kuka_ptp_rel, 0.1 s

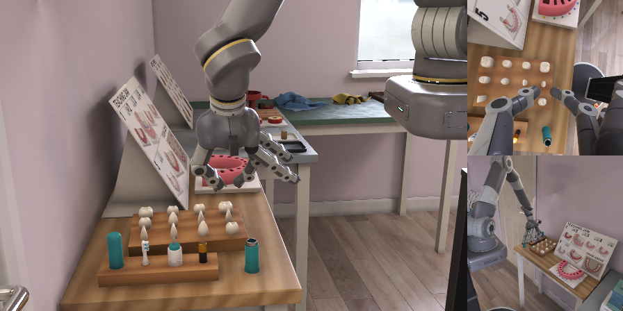R joints -40 36 -10 113 -39 53 -157, 494 139 125, 5 -44 -90, -97 -24 6, 17, tips 0 -21 176, 30 125 157, 0 19 178, -30 122 159. Torso joints 863. Base. Camera 410 1018 435, 8 -96 -28, -100 -8 -2

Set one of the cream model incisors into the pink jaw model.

PTP_REL {A1 0.34, A2 0.98, A3 -0.06, A4 0.21, A5 -0.04, A6 -1.46, A7 0.84}
GRIP(18.1)
